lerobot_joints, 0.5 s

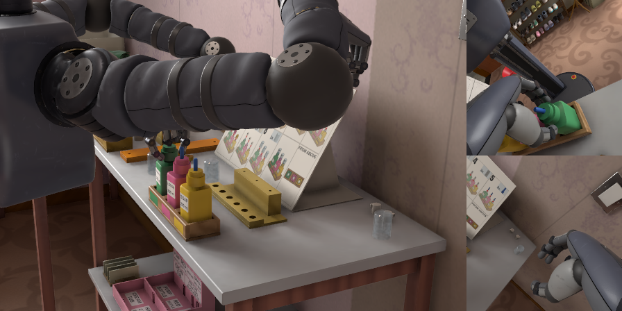R joints 144 78 -113 125 -93 84 -130, 440 -331 1143, 0 0 -100, 100 -9 0, 38, tips 15 21 125, 24 73 125, 6 73 125, -10 40 66, -21 39 60. L joints 97 16 -105 91 129 -95 -119, 397 48 941, 0 1 -100, 98 -18 0, 38, tips 15 -20 124, 24 -73 125, 6 -73 125, -10 -42 61, -22 -40 56. Torso joints 670. Base. Camera -428 -1013 1413, 65 68 -34, 73 -68 1
{"right_j1.pos": 143.7, "right_j2.pos": 78.2, "right_j3.pos": -113.4, "right_j4.pos": 124.8, "right_j5.pos": -93.2, "right_j6.pos": 84.4, "right_j7.pos": -129.7, "right_grip.pos": 39, "right_thumb_x.pos": 14.7, "right_thumb_y.pos": 20.6, "right_thumb_z.pos": 124.6, "right_index_x.pos": 24.2, "right_index_y.pos": 73.4, "right_index_z.pos": 125.3, "right_middle_x.pos": 6.0, "right_middle_y.pos": 72.9, "right_middle_z.pos": 125.4, "right_ring_x.pos": -9.8, "right_ring_y.pos": 39.9, "right_ring_z.pos": 65.7, "right_little_x.pos": -21.5, "right_little_y.pos": 38.8, "right_little_z.pos": 59.8, "left_j1.pos": 96.7, "left_j2.pos": 16.1, "left_j3.pos": -104.8, "left_j4.pos": 91.0, "left_j5.pos": 128.8, "left_j6.pos": -95.4, "left_j7.pos": -119.2, "left_grip.pos": 39, "left_thumb_x.pos": 14.9, "left_thumb_y.pos": -20.3, "left_thumb_z.pos": 124.5, "left_index_x.pos": 24.0, "left_index_y.pos": -73.1, "left_index_z.pos": 125.3, "left_middle_x.pos": 6.1, "left_middle_y.pos": -73.1, "left_middle_z.pos": 125.5, "left_ring_x.pos": -10.3, "left_ring_y.pos": -41.6, "left_ring_z.pos": 61.4, "left_little_x.pos": -22.0, "left_little_y.pos": -40.4, "left_little_z.pos": 55.8, "t1.pos": 669.9, "forward.pos": 0.0, "left.pos": 0.0, "turn_left.pos": 0.0}

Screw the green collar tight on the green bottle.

{"right_j1.pos": 143.7, "right_j2.pos": 78.1, "right_j3.pos": -113.4, "right_j4.pos": 124.9, "right_j5.pos": -93.2, "right_j6.pos": 84.4, "right_j7.pos": -129.7, "right_grip.pos": 39, "right_thumb_x.pos": 14.8, "right_thumb_y.pos": 20.7, "right_thumb_z.pos": 124.6, "right_index_x.pos": 24.1, "right_index_y.pos": 73.0, "right_index_z.pos": 125.3, "right_middle_x.pos": 6.0, "right_middle_y.pos": 73.1, "right_middle_z.pos": 125.4, "right_ring_x.pos": -9.9, "right_ring_y.pos": 39.8, "right_ring_z.pos": 65.6, "right_little_x.pos": -21.5, "right_little_y.pos": 38.8, "right_little_z.pos": 59.7, "left_j1.pos": 99.8, "left_j2.pos": 34.7, "left_j3.pos": -108.5, "left_j4.pos": 106.1, "left_j5.pos": 130.6, "left_j6.pos": -59.8, "left_j7.pos": -72.3, "left_grip.pos": 39, "left_thumb_x.pos": 14.2, "left_thumb_y.pos": -19.9, "left_thumb_z.pos": 124.5, "left_index_x.pos": 23.9, "left_index_y.pos": -72.9, "left_index_z.pos": 125.3, "left_middle_x.pos": 6.1, "left_middle_y.pos": -73.6, "left_middle_z.pos": 125.4, "left_ring_x.pos": -10.3, "left_ring_y.pos": -41.2, "left_ring_z.pos": 64.7, "left_little_x.pos": -21.8, "left_little_y.pos": -40.1, "left_little_z.pos": 57.7, "t1.pos": 670.2, "forward.pos": -0.2, "left.pos": 0.0, "turn_left.pos": 0.0}
